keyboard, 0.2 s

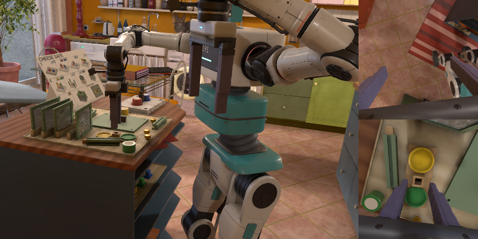R -219 424 1183, 0 100 0, 5 0 100, 43. L 69 185 706, 0 100 0, -35 0 94, 128. Base. Camera 1356, 2 32 95, 100 -5 0

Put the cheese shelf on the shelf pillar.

R> f10
